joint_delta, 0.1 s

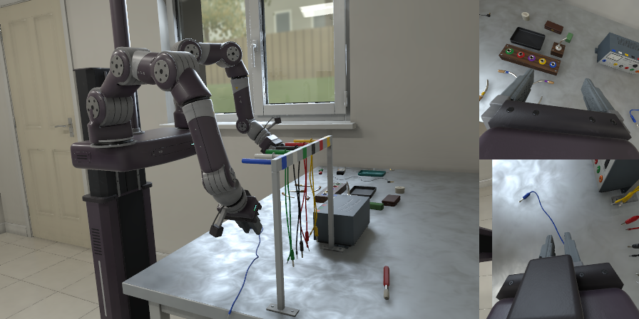R joints 9 51 35 77 -117 -47 23, 451 -102 873, -1 66 -75, 100 2 0, 22. L joints 58 -1 81 94 124 49 9, 354 396 960, 79 8 -61, 13 -99 3, 94. Torso joints 788. Base. Camera 958 -1003 1243, -50 85 -18, 86 50 -6

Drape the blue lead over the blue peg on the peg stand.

R517542454460409459535500 B500500500
